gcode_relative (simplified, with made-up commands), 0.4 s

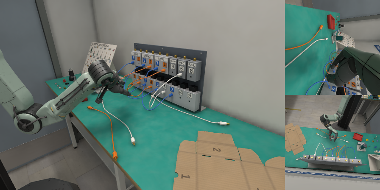R 595 90 863, 69 30 -66, -40 92 0, 11, tips 19 35 148, 21 77 150, 8 52 89, -14 49 80. Base. Camera 516 -690 1194, 19 89 -41, 97 -23 -5

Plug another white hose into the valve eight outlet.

G91 G1 X-2.4 Y-25.8 Z-3.9 A0.6 B-0.6 C-13.7 S13.3
